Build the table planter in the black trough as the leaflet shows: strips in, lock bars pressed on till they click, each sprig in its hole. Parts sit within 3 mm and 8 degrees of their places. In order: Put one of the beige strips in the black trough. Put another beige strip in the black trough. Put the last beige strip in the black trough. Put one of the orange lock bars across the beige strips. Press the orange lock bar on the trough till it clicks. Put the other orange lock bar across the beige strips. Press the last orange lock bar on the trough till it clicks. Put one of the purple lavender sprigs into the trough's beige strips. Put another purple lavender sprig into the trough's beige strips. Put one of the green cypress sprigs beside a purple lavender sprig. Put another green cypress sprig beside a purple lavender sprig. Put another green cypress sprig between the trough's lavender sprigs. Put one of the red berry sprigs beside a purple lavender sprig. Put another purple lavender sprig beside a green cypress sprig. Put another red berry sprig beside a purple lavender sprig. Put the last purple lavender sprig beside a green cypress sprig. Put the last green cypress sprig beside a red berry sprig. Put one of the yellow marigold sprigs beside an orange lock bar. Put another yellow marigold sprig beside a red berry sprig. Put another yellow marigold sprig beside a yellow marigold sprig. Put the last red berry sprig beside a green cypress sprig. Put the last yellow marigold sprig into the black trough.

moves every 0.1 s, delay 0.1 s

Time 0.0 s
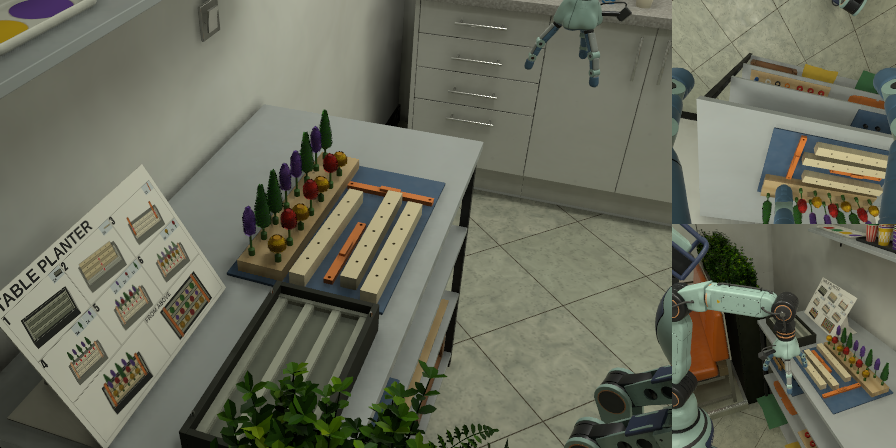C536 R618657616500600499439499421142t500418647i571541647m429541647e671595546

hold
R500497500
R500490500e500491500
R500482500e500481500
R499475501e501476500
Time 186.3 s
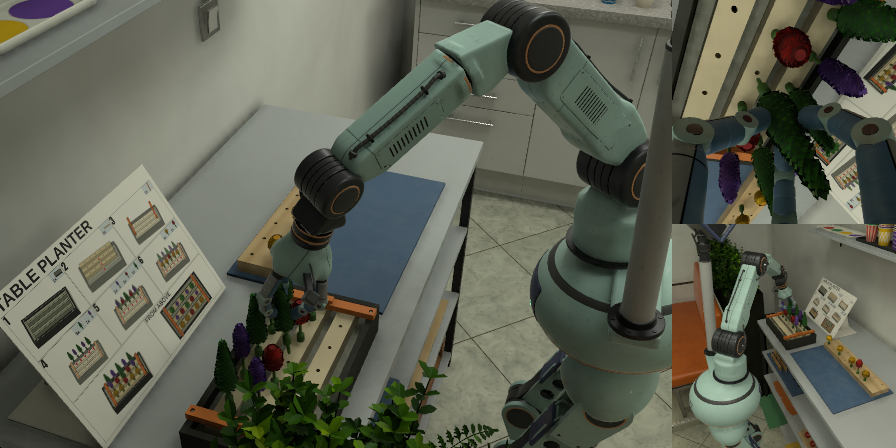C536 R474695468471596506411471535026t500479646i519511646m483511646e562597503

hold
R504506499499500504500
R507512498499499508500
R506511500499499506500
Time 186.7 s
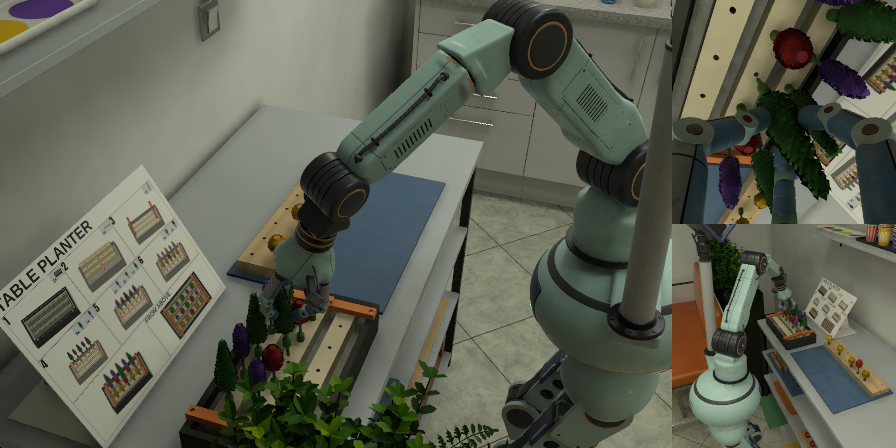C536 R475696468467594505412468535026t500479646i519511646m483511646e562596503

R502508501499500502500
R499506502
R498505502
R499504502
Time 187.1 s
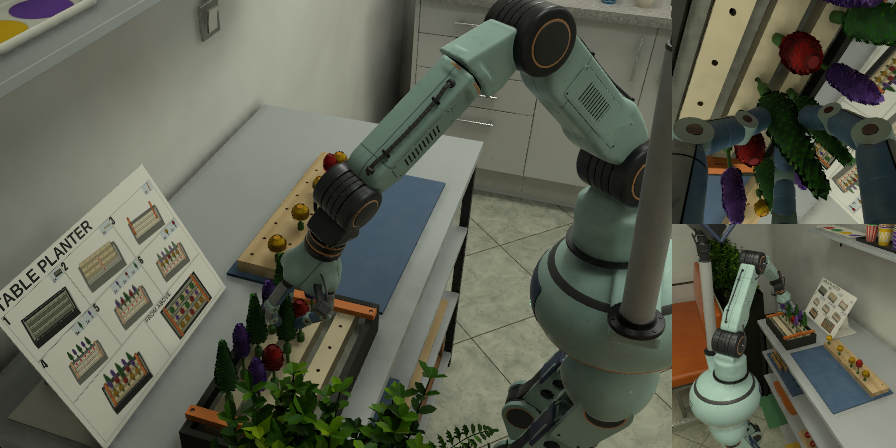C536 R476700469464593504413465535026t500479646i519511646m483511646e563595503

R500504501
R500503500
hold
Rt500507498i489496496m511494495
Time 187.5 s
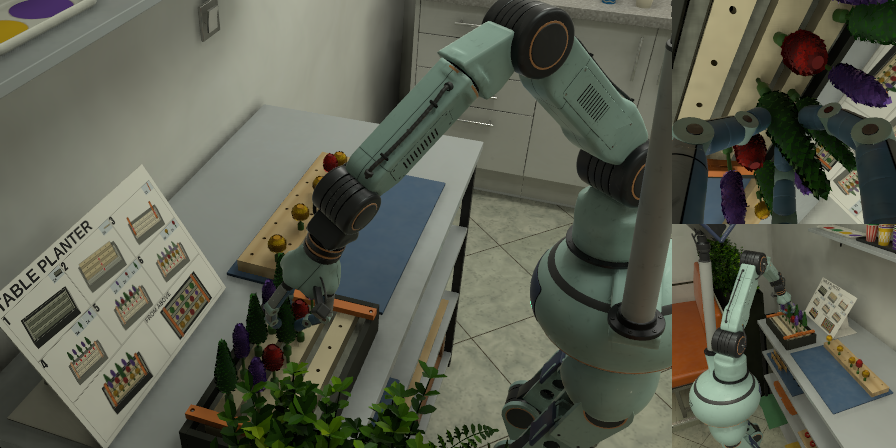C536 R476701469464593504413465535026t500479646i519511646m483511646e563596503

hold
R500501500
R500506500
R500511500
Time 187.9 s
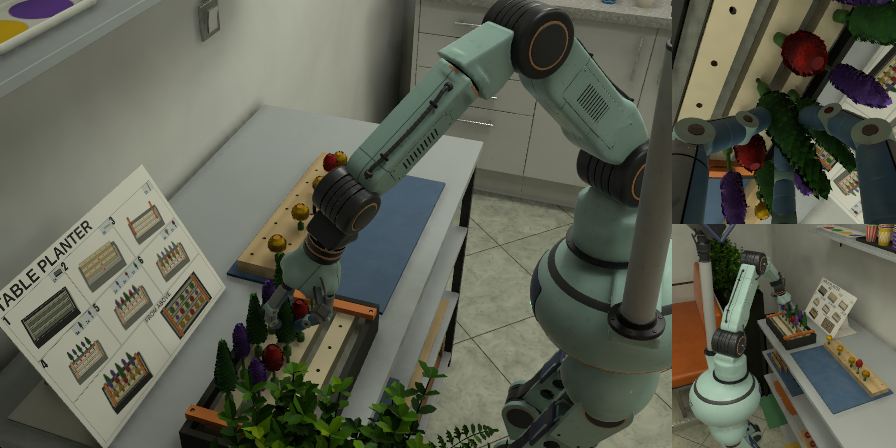C536 R476702469464593504413465535026t500480646i519511646m482511646e563596503

R500513500
R500511500t500505498i492496497m508496496
R500507500t500502499i497499499m503498499
Rt500499500i501500500m499500500
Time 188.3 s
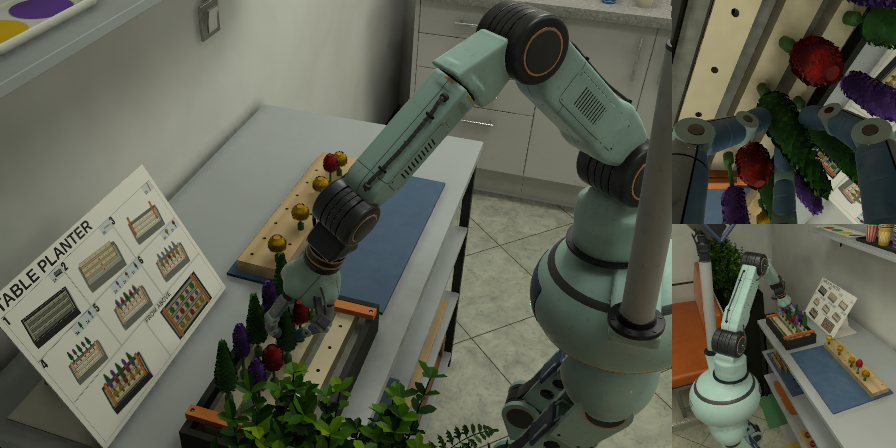C536 R476706469464593504413465535026t500480646i519511646m482511646e561598502

Rt500496500i503501500m497501500
Rt500494500i504502500m496502500
Rt500491500i506504500m493504500
Rt500494500i505503500
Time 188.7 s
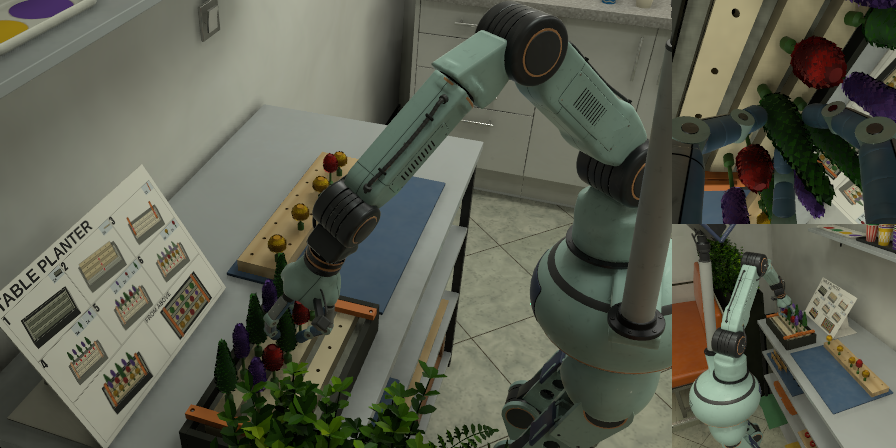C536 R476707469464593504413465535034t500475646i523513646m479512646e561598502

Ri502502500m496502500
hold
hold
hold
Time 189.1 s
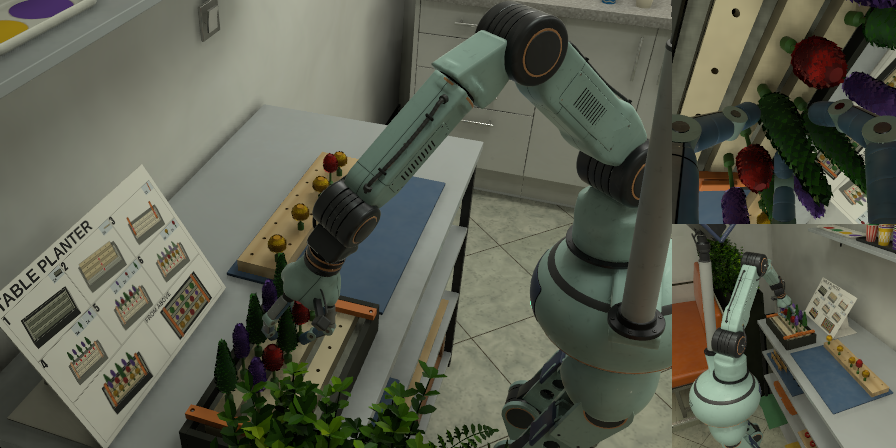C536 R476707469464593504413465535044t500470646i526515647m474515646e561598502

R500482500
R500465500t500499500i501500500m499500500
R501456501501499500500
R500456504502497499500
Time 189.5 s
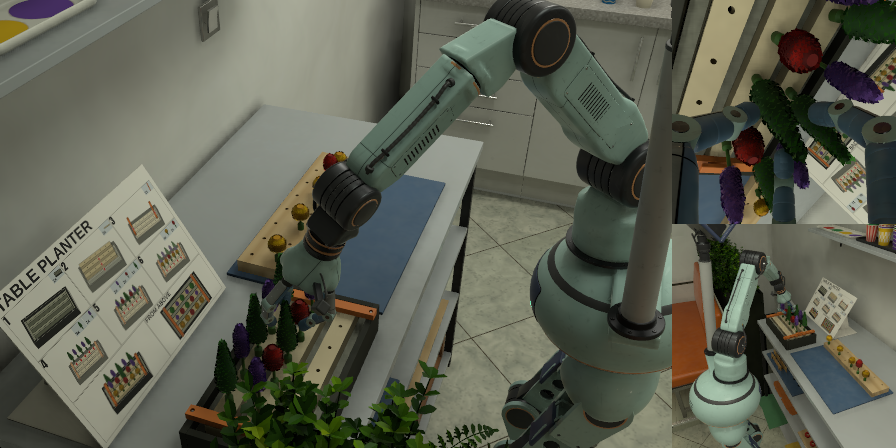C536 R476697469464593504413465534044t500470646i526516647m474515646e563595504

R497467519503496499500
R494480535503496499500
R494492546503495499500
R493498549503495499500
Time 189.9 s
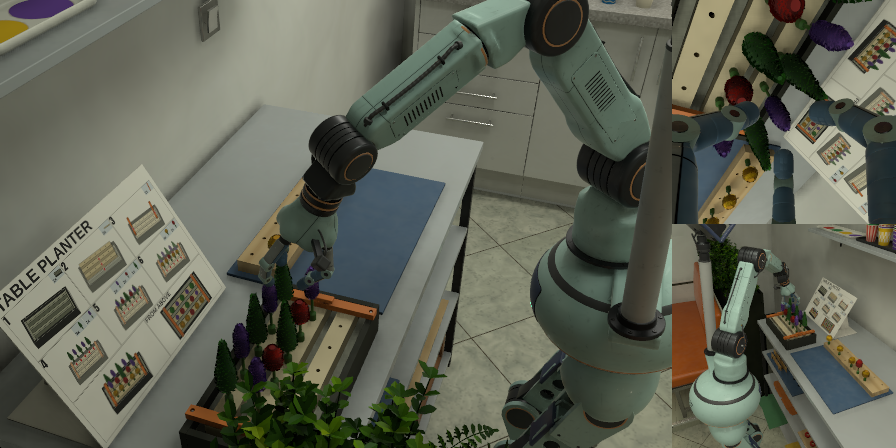C536 R474685479465593506411464528045t500469646i527516647m473515646e568590509

R493500549504496498500
R493500550504496499500
R493502550503495499500
R493505550503495499500
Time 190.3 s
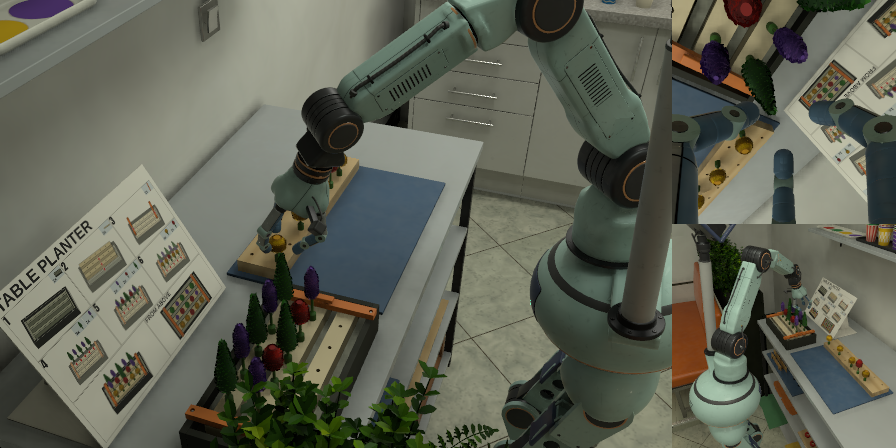C536 R471684501466594507408465519045t500469646i527516647m473515646e569588518

R493511548504496499500
R494517546504496499500
R494523543503495499500
R494528541503495499500
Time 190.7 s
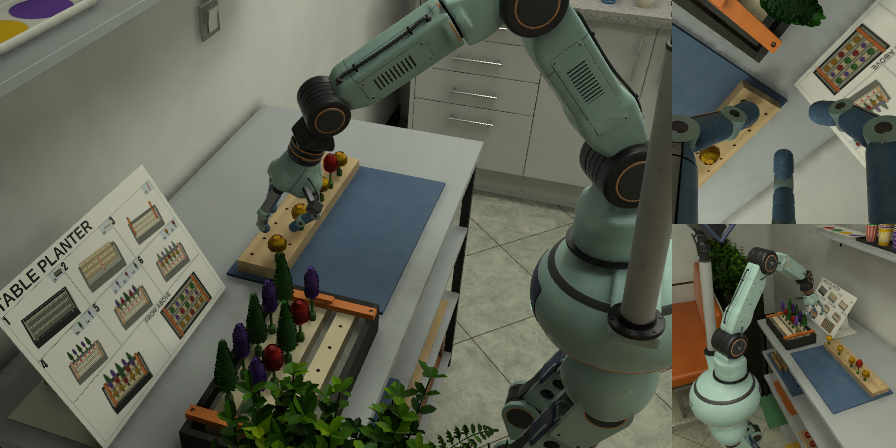C536 R468690522467594509407466511045t500469646i527516647m473515646e566589525

R495532538504495499500
R495534536504496499500
R495535535503496499500
R495533532503496499500
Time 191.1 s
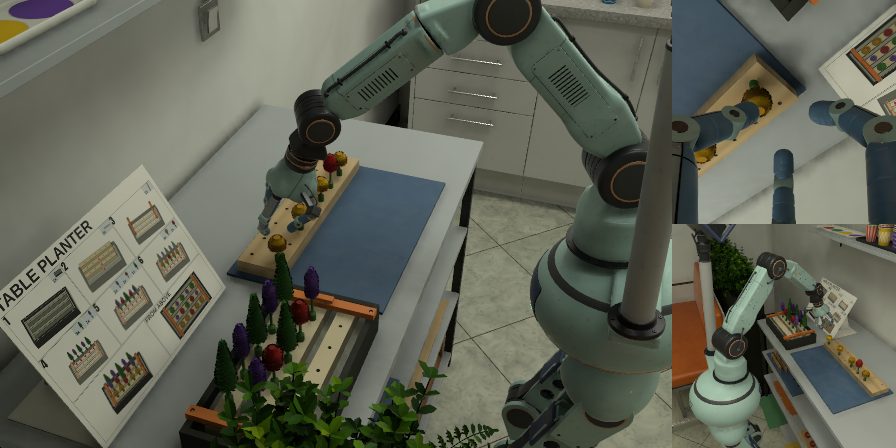C536 R466704539468594511406467503045t500469646i527516647m473515646e560594531

R497521520
hold
R501500500
hold
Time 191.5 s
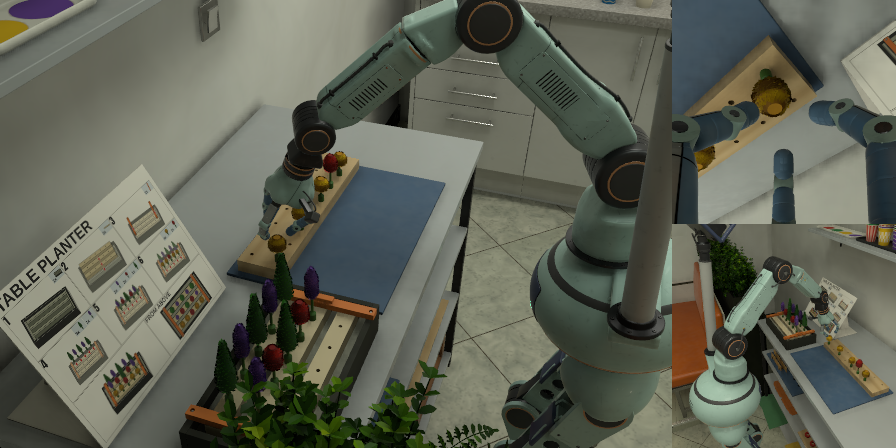C536 R465712546468594512405468499045t500469646i527516647m473515646e555599535

R500502500
R501513500500499500500
R503524501
R502526501
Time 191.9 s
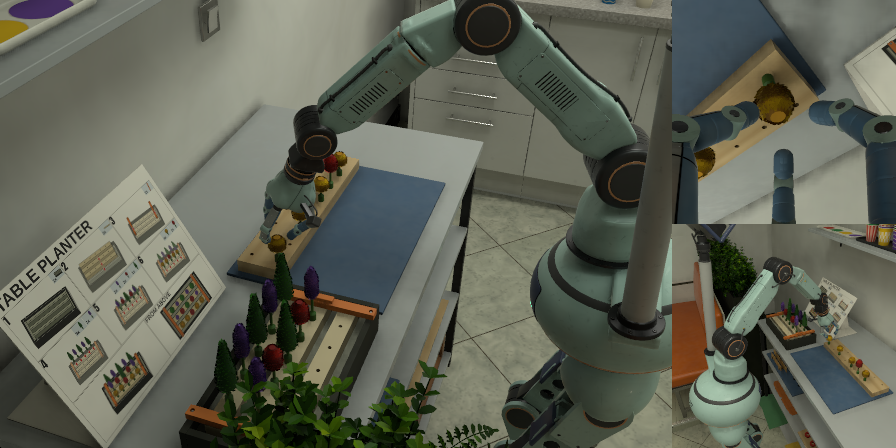C536 R466716546468594512405468499045t500469646i527516647m473515646e554600535

R500522500
R500513499
hold
hold
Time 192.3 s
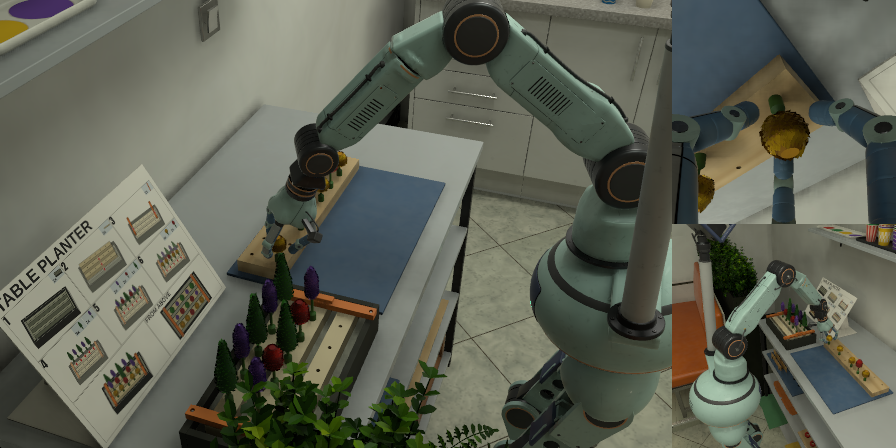C536 R466723546468594512405468499045t500469646i527516647m473515646e550604535

Rt500504500i496497500m504498500
hold
Ri496497500
Rt500504501i495498500m504498500
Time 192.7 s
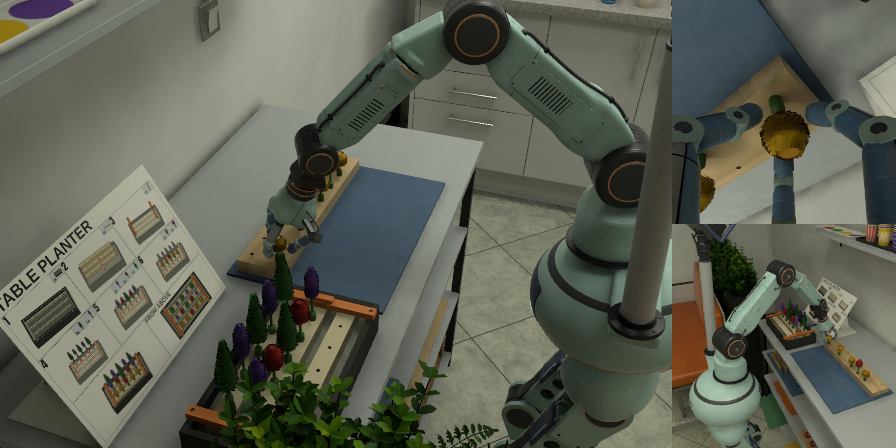C536 R466723546468594512405468499040t500472646i524514647m475514646e550604535

Ri495498500m504498500
Rt500504500i495498500m504498500
Rt500502499i498498499m502499499
Rt500505498i494496497m506497497
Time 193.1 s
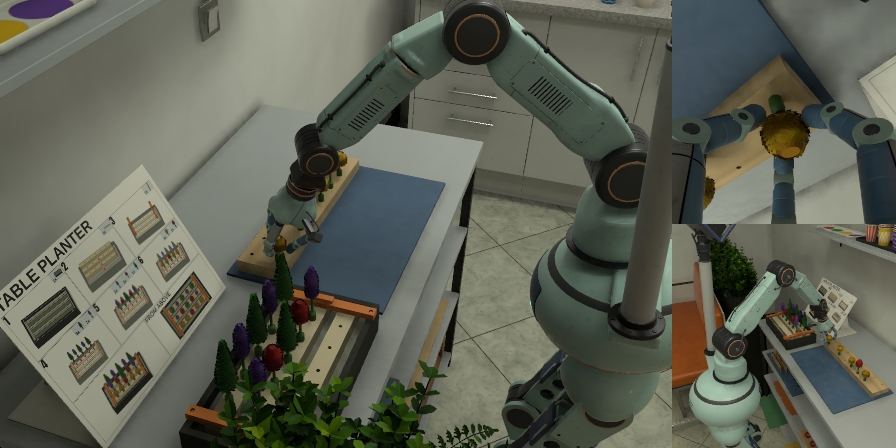C536 R466723546468594512405468499034t500475647i521512647m478513647e550604535

Rt500508497i489494495m511494495
Ri488493494m511494495
Rt500508497i489494495
hold
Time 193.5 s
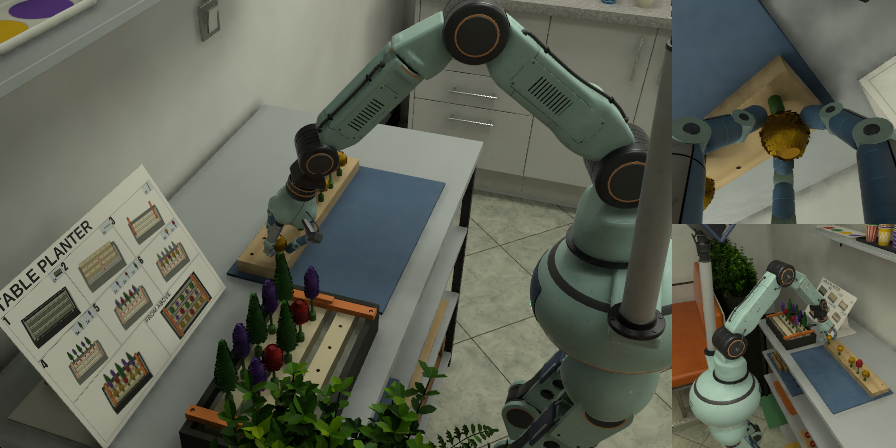C536 R466723546468594512405468499031t500476646i520512646m479512646e550604535

hold
R500487501
R502474499
R511468491500501500500
R521469481500502500500
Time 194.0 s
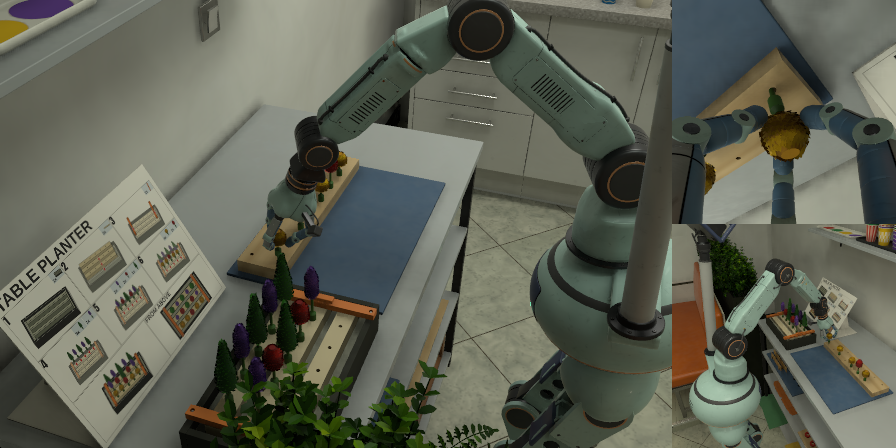C536 R466720546468594512405468499031t500477646i520512646m479512646e553601535

R529472473500503499500
R533476468500503499500
R535479465499504499500
R535481463499504499500
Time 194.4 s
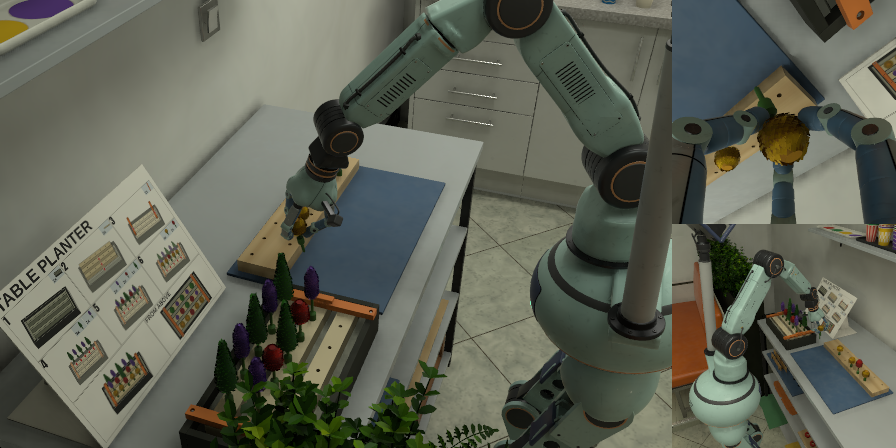C536 R478705535468594513405468502027t500478646i519510646m480511645e565590530

R533487460500504499500
R530493456500504499500t500507498i490495496m510496497
R524498451500504499500
R518500449499504499500
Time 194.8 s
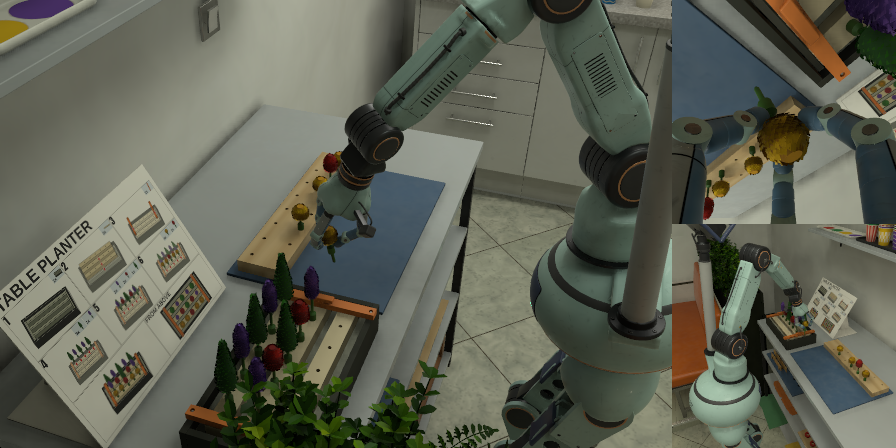C536 R492699518469594515406468508027t500478646i519510646m480511645e576583524

R511500447499504499500
R505502449499504500500
R502513462
R501521479500501499500
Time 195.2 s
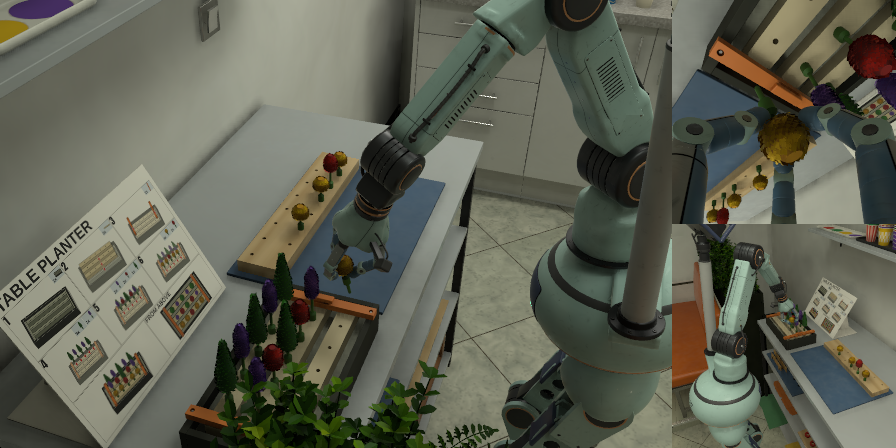C536 R498699495471594517406468514027t500479646i519511646m481511646e576584515

R500516492
R500506498499500500500
hold
hold
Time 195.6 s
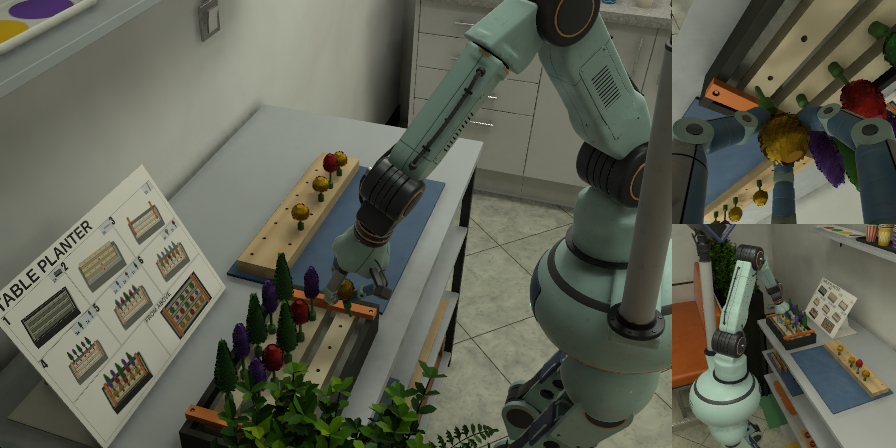C536 R498705490472594517406469515027t500479646i519511646m481511646e572587511

R499501501499500507500
R498502501498500513500
R500502501497500515500
R500502500497500514500
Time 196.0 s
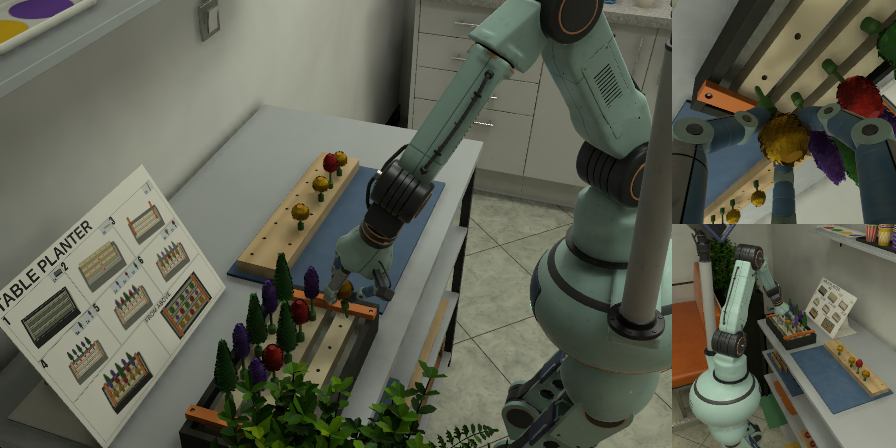C536 R497706490463591516409460516027t500479646i519511646m481511646e574586511

R500502499498499508500
hold
hold
hold
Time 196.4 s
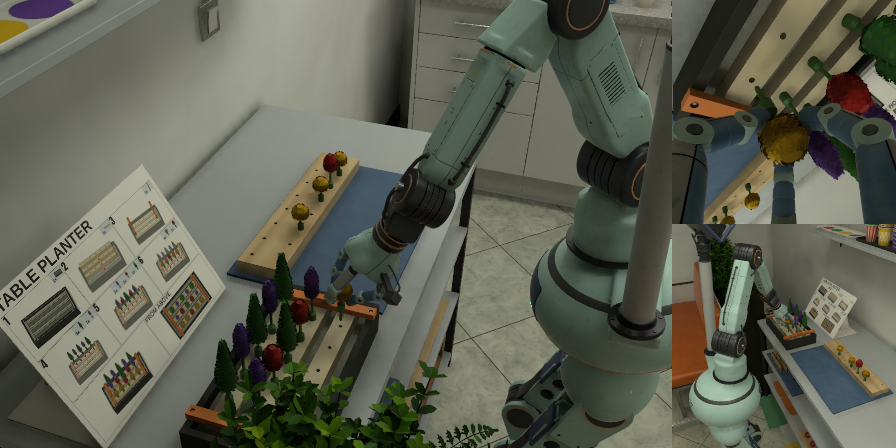C536 R497706490451586513415450516027t500479646i519511646m481511646e576585511

R502503498
R504506496
R502507499t500506497i490496496m510497496
R498506502
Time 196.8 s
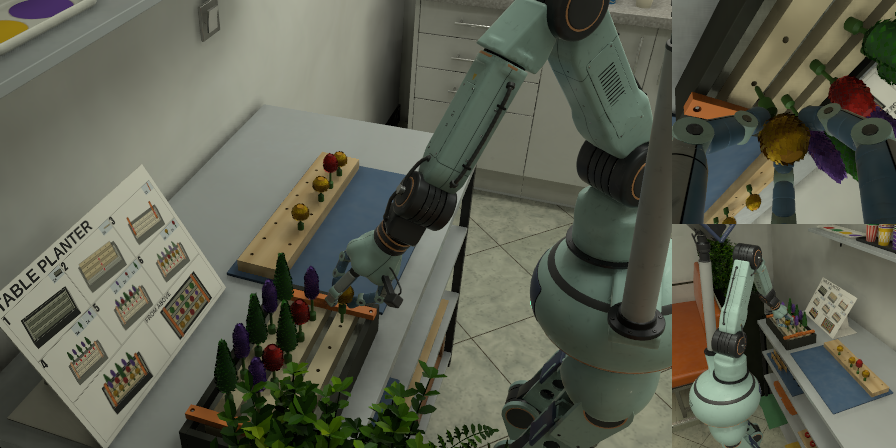C536 R498707489451586513415450516027t500479646i519511646m481511646e575585511

R497506503
R497505503
R498504502
R499504501
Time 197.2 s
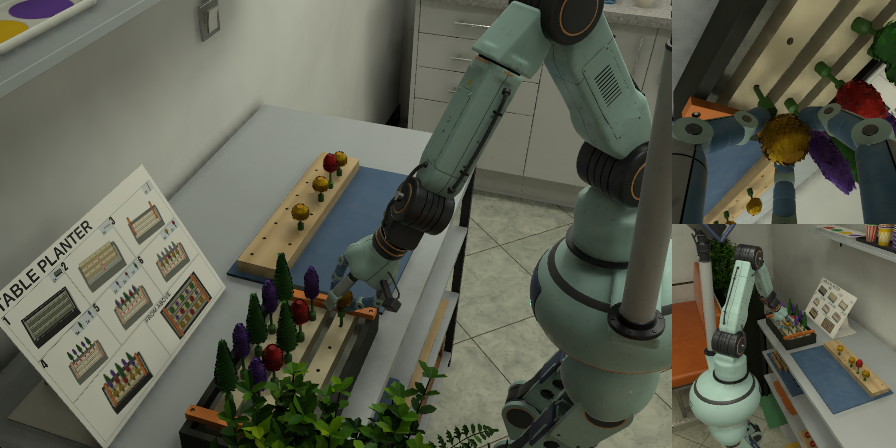C536 R497710490451586513415450516027t500479645i519511646m481512646e573587510

R500503500
hold
hold
R501506500
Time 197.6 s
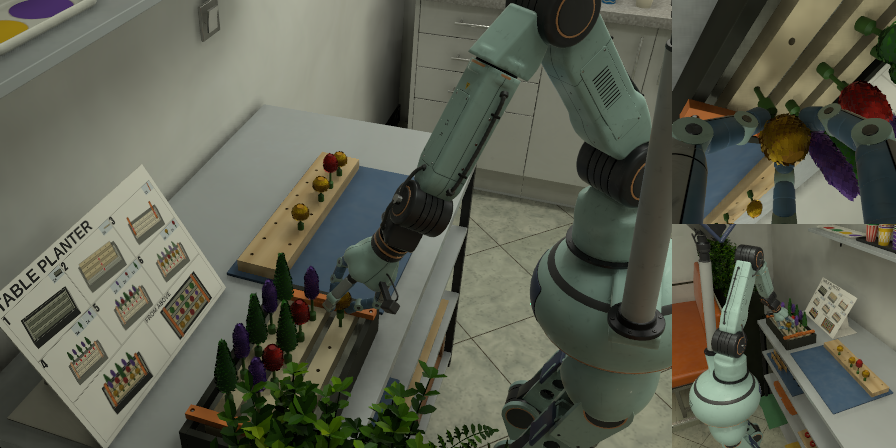C536 R497711490451586513415450516027t500479645i519511646m481512646e572587510

R501511500
R500513499
R500511499t500504498i492496497m508497497
R500507500t500501499i497499499m503499499
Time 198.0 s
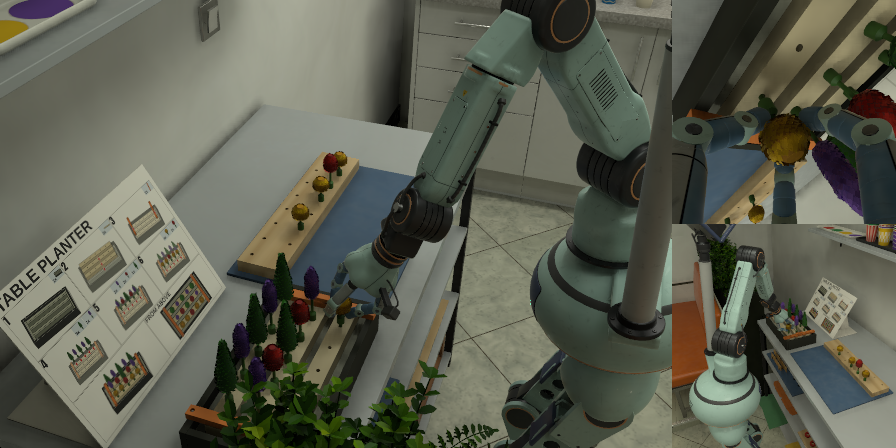C536 R497715490451586513415450516027t500479645i519511646m481512646e570589509

Rt500499500i501501500m499501500
Rt500497500i503502500m497502500
Rt500495500i504502500m496502500
Rt500493500i506503500m495503500
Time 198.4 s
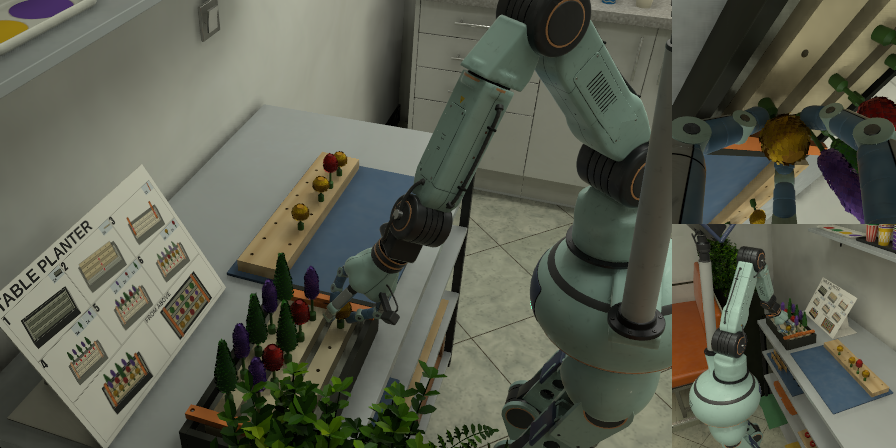C536 R497717490451586513415450516031t500477645i520512646m479513646e569590508

Rt500495501i504502500
Rt500497501
hold
hold
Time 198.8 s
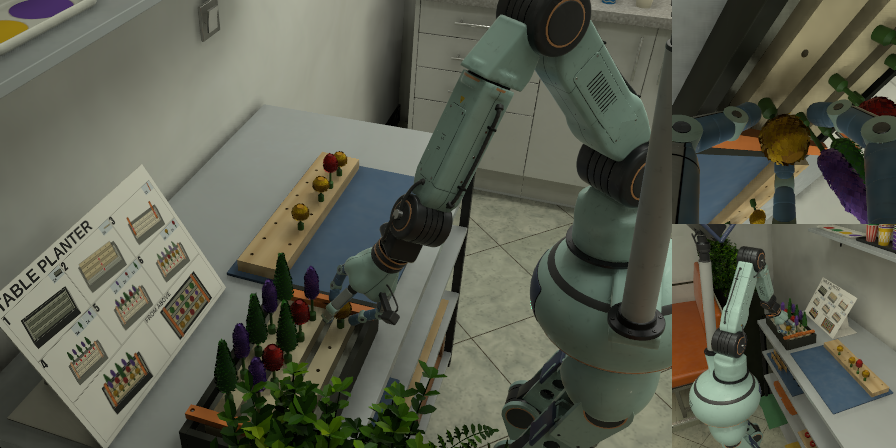C536 R497717490451586513415450516043t500471646i525515646m474515646e569590508

R500483500
R501467504500500499500t500498500i502501500m499500500
R503469519500500498500
R504481535501499497500
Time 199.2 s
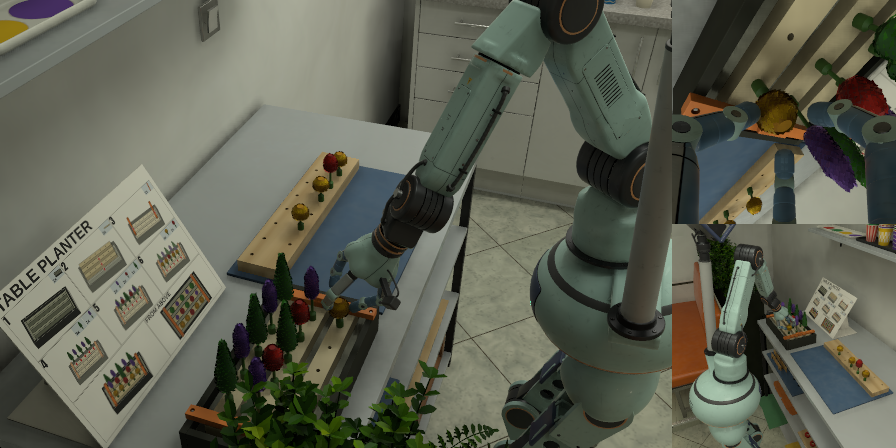C536 R497708492452587513415450516044t500470646i526515646m474515646e573586511

R503491546501498497500
R504498550501497497500
R502500552502497496500
R499500551502497496500
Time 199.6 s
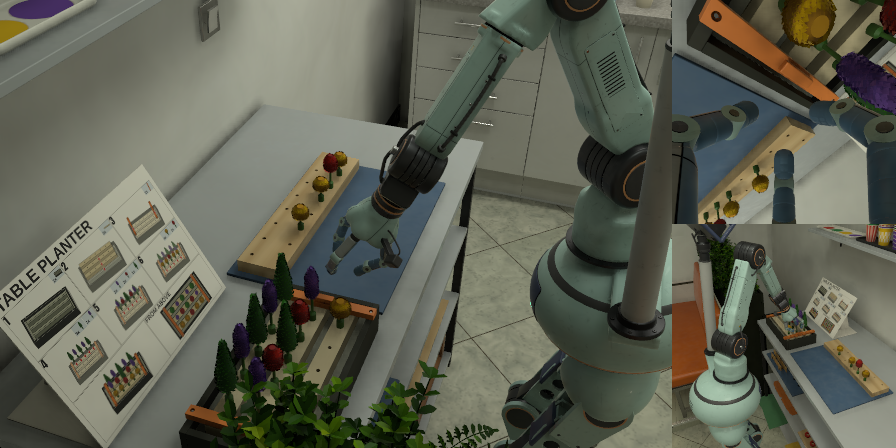C536 R499705509455588512412453513046t500469646i527516646m473515646e579581521

R495500551502497496500
R491500550502497497500
R487502550502497497500
R483503549502497496500
